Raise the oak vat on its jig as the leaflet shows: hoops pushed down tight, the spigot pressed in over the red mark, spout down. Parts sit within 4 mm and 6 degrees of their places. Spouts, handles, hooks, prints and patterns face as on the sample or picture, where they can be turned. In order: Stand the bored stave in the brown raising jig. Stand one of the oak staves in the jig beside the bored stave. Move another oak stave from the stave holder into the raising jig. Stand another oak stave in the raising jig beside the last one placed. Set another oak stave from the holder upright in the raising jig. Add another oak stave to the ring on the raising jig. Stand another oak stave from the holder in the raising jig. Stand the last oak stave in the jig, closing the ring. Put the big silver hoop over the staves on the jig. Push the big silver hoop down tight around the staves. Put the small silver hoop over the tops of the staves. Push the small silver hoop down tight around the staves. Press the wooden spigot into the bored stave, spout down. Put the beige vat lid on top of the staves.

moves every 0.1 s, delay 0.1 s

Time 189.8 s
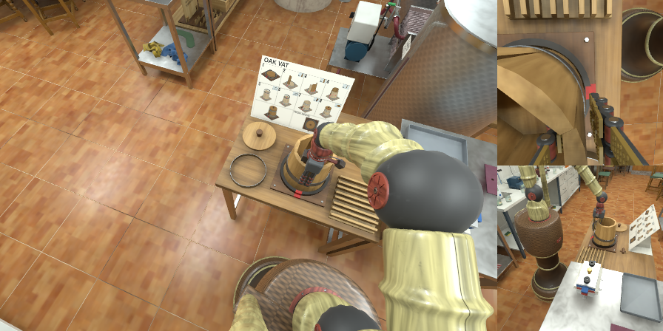C564 R555710338497600493464493407027e551567268

R502453501e499483484
R502448502e499483481
R505450503500499500470
R517462511500496503500
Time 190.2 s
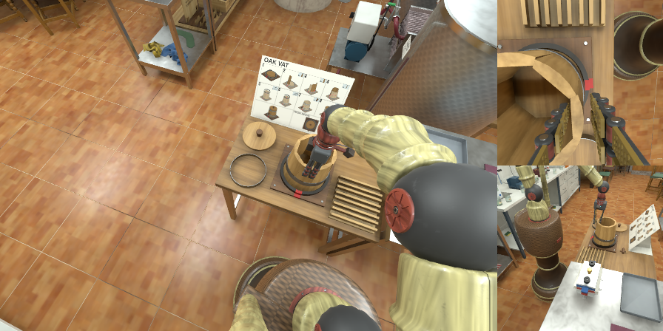C564 R556690340497600494465493407030e551559260

R531477520500493506500
R541491526500491508500
R545496528501490508500
R544498526502490507500
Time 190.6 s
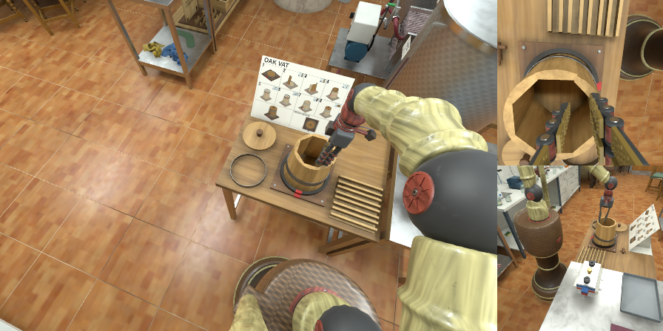C564 R571685350487599493477490403021e559561268

R543498525503490507500
R540505523503489508500
R537515521504488509500
R527531516504487510500
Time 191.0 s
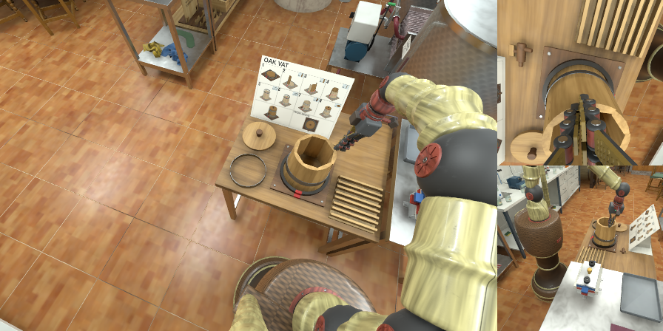C564 R588687360476597493494492401000e571569279

R516542510505488510500
R506548503505489508500
R501545499505491507500
R499536497503493505500
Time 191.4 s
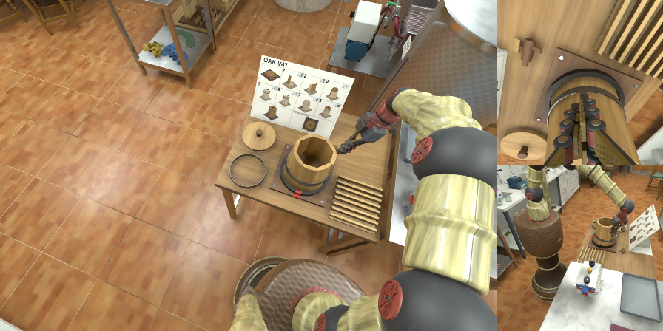C564 R592706363464593494511498401000e579583287

R499526498502495504500
R500513499
Re501510501
hold
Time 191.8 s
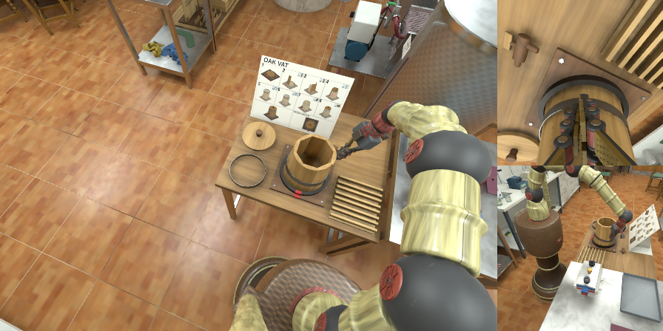C564 R592714363461592494516500401000e581588289

hold
R496506498
R493514498501500500500
R493517498
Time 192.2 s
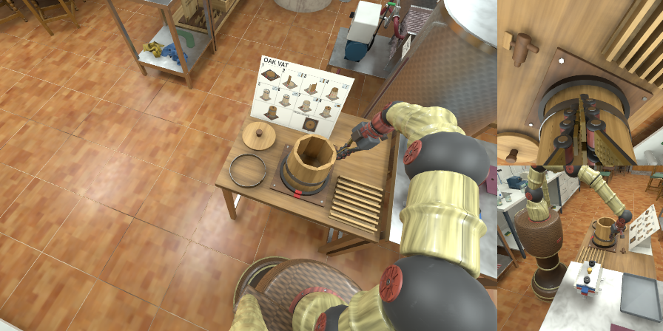C564 R590717363461592494516500401000e581590290

R497514499
R499513499500500500500
R499514498
R499514498
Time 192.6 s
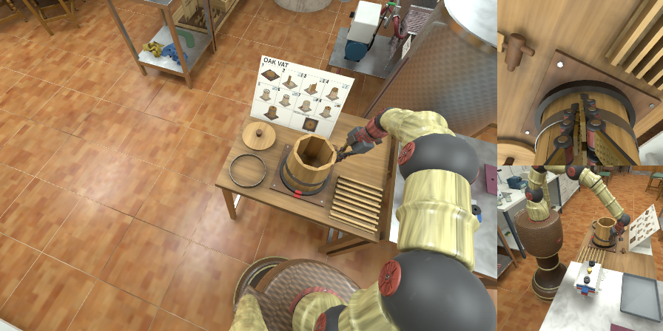C564 R590723363461592494516500401000e581593292

R499514497
hold
R498512496
hold
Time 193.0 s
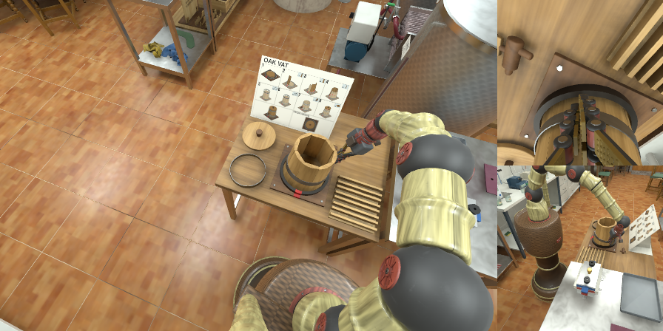C564 R590724364461592494516501401000e582595294

hold
R497511497
R497513497
R497514497
hold
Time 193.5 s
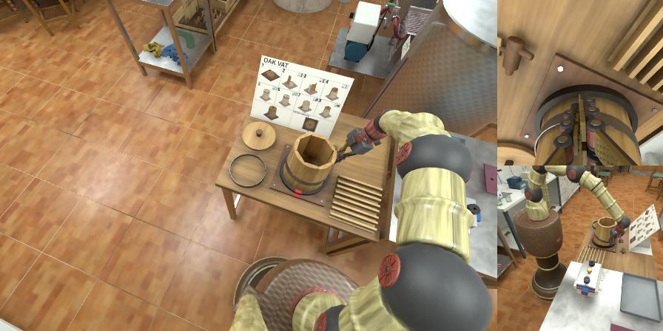C564 R591725365460592494516501401000e583596295

hold
hold
R499502496
R501492498500501497500
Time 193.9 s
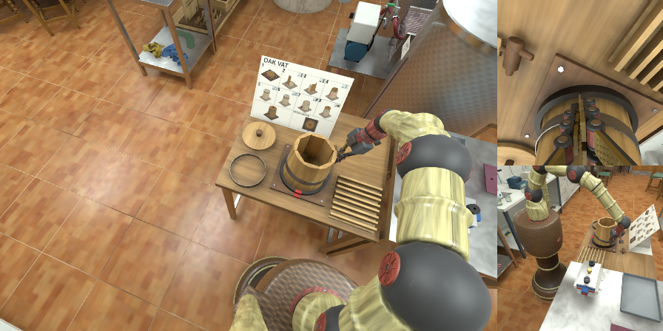C564 R591725365459591494516501401000e583596295

R504482507498504495500
R505474518496507493500
R503479528494510490500
R496490532493513489500
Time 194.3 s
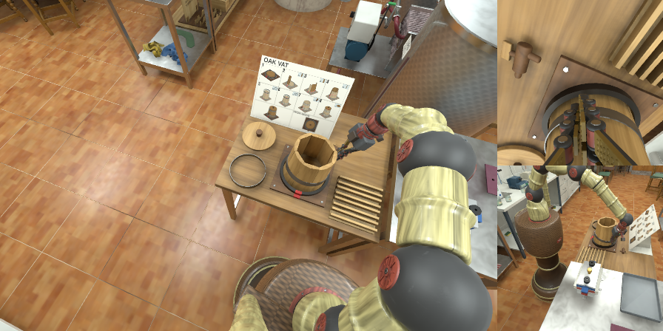C564 R592718369466594493509495400000e580593296

R489496533493514488500
R482496531493515488500
R476495526493515488500
R471495522494515488500
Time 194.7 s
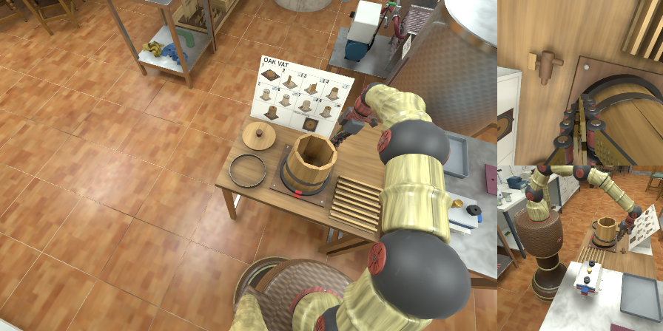C564 R587717382480597487487484402000e572597304

R468495519495515488500
R467496516496515488500
R465496511496515487500
R464496507496515487500
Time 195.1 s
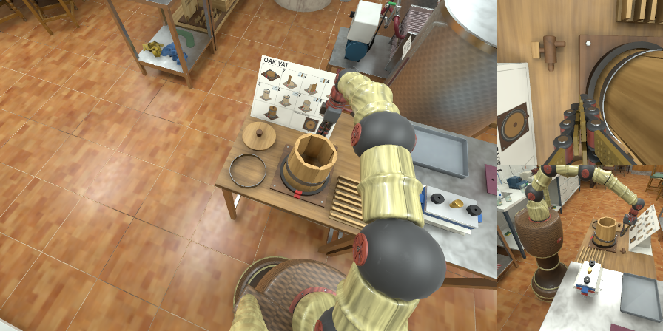C564 R574716391494598482463481409000e561599310

R463495503497515487500
R464496498497514487500
R465496491498514487500
R467496486498515487500
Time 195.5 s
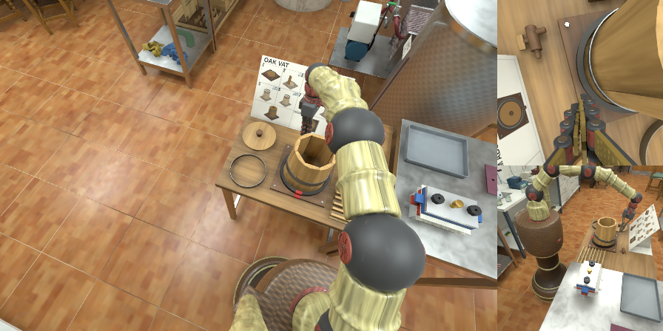C564 R559715391509597477442486420000e548600312

R471495480499515487500
R475496477499513488500
R481496478499510490500
R487497483499508493500
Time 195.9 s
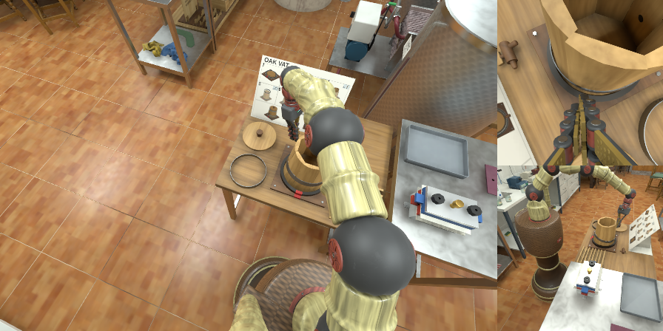C564 R547714384522594472426497433000e539597310

R494498490499505496500
hold
Re499512501
Re499512500
